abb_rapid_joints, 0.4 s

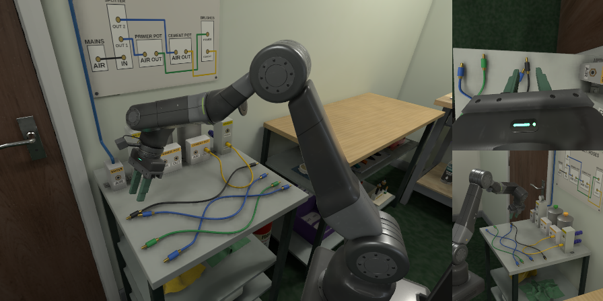R joints -7 42 65 25 64 -75, 668 100 916, 13 40 -91, 95 -30 0, 34. Torso joints 367. Camera 178 518 1398, 39 -78 -48, -88 -46 4
MoveAbsJ [-6.8,42.4,64.6,25.3,64.3,-74.9], vmax, fine, tool0;
g_MoveTo 34.4;
Set_torso [367.2];

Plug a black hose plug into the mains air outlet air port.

MoveAbsJ [-7.0,43.4,64.0,25.5,64.9,-77.1], vmax, fine, tool0;
